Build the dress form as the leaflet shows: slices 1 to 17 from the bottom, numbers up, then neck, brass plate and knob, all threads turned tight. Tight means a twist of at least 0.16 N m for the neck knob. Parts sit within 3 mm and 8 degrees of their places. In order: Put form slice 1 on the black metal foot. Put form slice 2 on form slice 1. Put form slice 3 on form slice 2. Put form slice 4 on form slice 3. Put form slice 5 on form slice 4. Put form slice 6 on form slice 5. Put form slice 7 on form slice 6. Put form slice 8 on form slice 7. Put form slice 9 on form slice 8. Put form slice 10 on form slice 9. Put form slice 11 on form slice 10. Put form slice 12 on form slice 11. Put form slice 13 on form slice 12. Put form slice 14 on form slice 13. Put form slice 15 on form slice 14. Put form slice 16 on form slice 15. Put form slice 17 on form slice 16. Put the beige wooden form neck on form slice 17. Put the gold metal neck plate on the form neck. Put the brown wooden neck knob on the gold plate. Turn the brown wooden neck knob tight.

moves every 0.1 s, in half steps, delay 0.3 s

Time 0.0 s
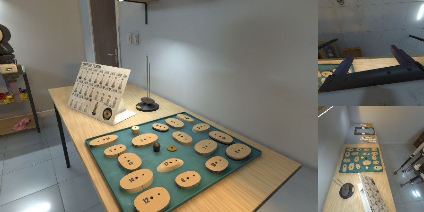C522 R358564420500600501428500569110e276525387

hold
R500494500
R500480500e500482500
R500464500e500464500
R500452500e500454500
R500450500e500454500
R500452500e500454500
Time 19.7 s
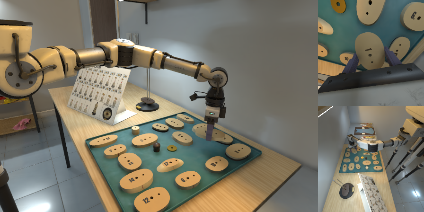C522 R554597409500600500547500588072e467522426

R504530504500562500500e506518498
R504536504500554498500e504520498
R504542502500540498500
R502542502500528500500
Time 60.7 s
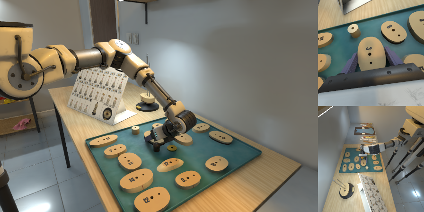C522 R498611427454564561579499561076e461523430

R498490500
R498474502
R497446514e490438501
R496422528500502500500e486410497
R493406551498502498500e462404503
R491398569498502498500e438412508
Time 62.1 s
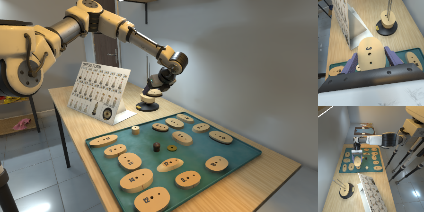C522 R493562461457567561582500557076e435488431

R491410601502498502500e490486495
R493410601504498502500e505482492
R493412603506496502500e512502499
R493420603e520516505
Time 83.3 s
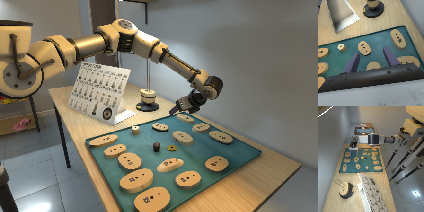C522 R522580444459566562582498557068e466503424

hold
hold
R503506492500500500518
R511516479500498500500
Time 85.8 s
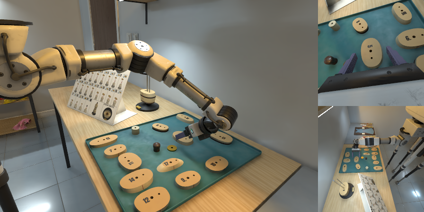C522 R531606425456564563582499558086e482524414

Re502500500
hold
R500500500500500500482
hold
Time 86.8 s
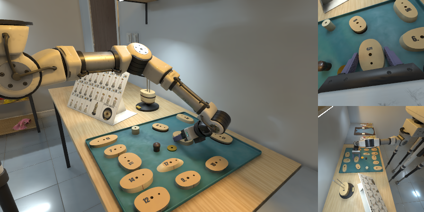C522 R529610428457564564582499557073e481525414

R500488500
R498474502
R495450510
R490428525498500500500e475448520
R483410543e460430527
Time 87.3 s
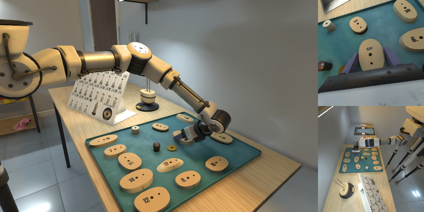C522 R529608428457564563582499557073e481523415

R478402560498502498500e446424532
R473400572498502498500e442426530
R469402578498502500500e438430526
R467406582498502500500e437438522
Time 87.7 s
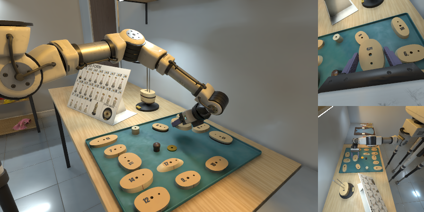C522 R525590436458565563583499556073e472510420

R465408584e439442516
R463410585e443446510
R464410587500498500500e446450506
R462412587e449466509
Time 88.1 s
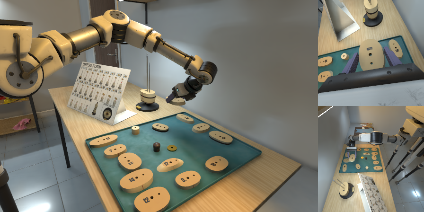C522 R518569454459567562583499555073e459496425

R462414589502498500500e449484515
R460416591504496502500e456484509
R458418591e468478502
R458418591502496502500e470492506
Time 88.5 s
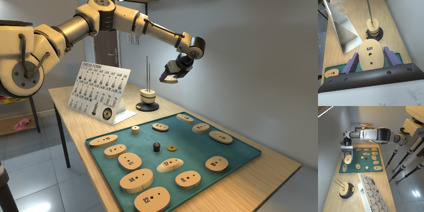C522 R510550473459567562583499556073e447488428

R456420591502496502500e474500508
R454428593504496502500
R454436593504496502500
R456456585502496500500
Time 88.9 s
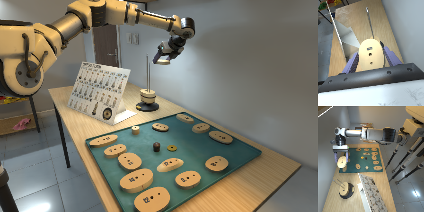C522 R500532492455565561581500559073e441486429

R455478577502496500500
R455502571e495514508
R456516565e493516511
R467516546e493514511
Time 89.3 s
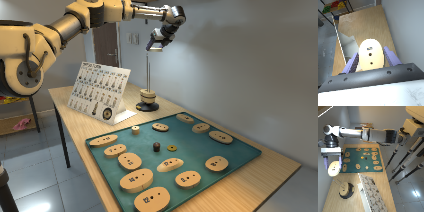C522 R490522511453564560579499562073e439487430

R480514527500500500500e494510506
R491508511
hold
hold
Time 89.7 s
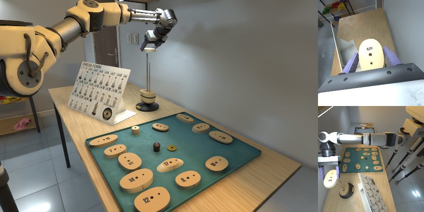C522 R483525521453564560578499562073e438490432

hold
R500500500
R500504500
R502510500
R502516500502500500500
R502518500
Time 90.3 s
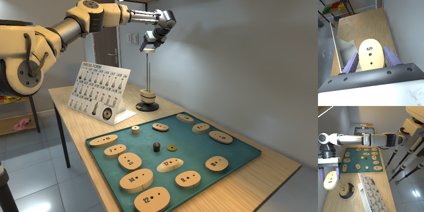C522 R482525522453564560578499562073e438490432

R500518500
R500516500
R500514500
R500512500
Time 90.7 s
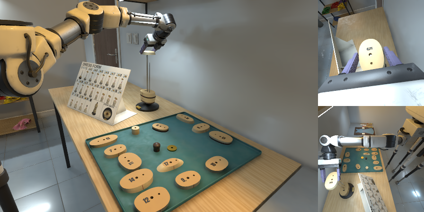C522 R483529522453564561578499562073e437492433

R500510500
hold
hold
R498502500
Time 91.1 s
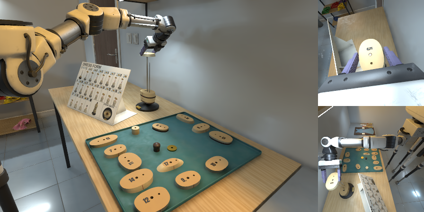C522 R483530522453563562578498562073e437493433

R498494498
hold
R500498500
R500504500
R500506500
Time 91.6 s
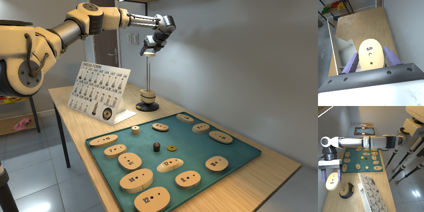C522 R482530522453564561578499562073e437492433

R500508500
R500508500
R500506500
hold
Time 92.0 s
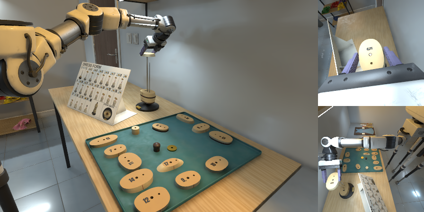C522 R482531522453564561578499562073e437493433

hold
hold
R500512500
R500528500
R500542500
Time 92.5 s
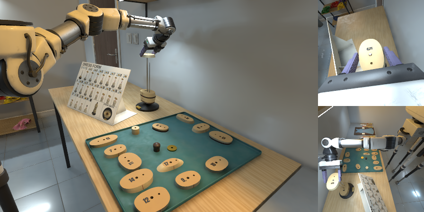C522 R482532522453564561578499562073e437493433

R500550500e500516506
R500564500e501522508
R500574500e499530510
R500596500e499542512
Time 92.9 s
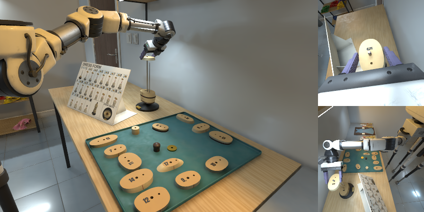C522 R482539522453564561578499562073e436496434

R500614500e505554514
R500620500e509558511
R502614500
R502592498
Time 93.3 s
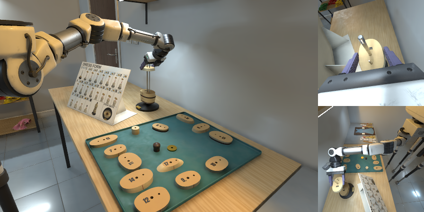C522 R482557522453563561578499562073e436505437

R500570498
R500546500
R500530500
R500512500
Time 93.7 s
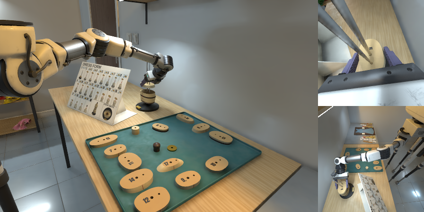C522 R483579522452563561578499562073e438516438

hold
hold
R500502500498500500517
hold
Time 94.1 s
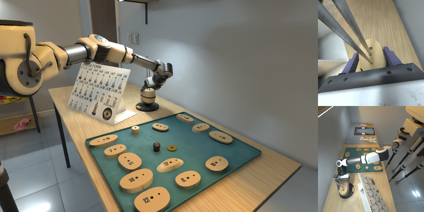C522 R483584522453563561578499562073e439519438

hold
hold
hold
hold
R504496494
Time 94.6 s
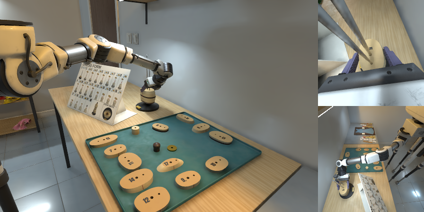C522 R483585522453564561578499562084e439519438

R511494485
R526492468500498498500
R543490447498494498500e523484490
R557492428494486494491
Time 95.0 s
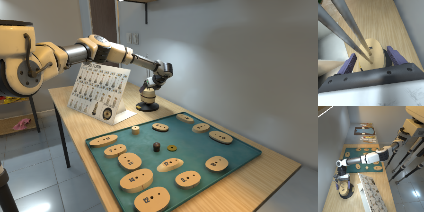C522 R483584521453564561578499562090e439518438

R568494413489476491500
R574500405487464485500
R578508401483452479500e578526469
R580514403482446475500e582528463
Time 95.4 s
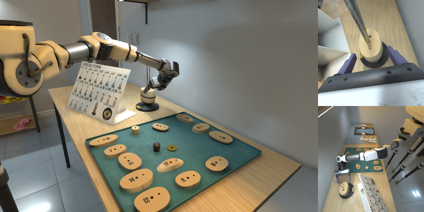C522 R493583509451567555574498568090e447517436

R582516408484446473500e577528459
R581520418486446471500
R581524424490444469500
R584526432494444468500
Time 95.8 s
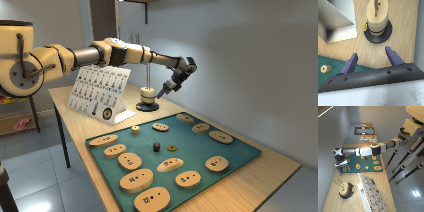C522 R510585487448581528545498589081e464523428

R586526438498444468500
R586530440502444468500
R586532442504444468500
R585532446506446468500e487508511
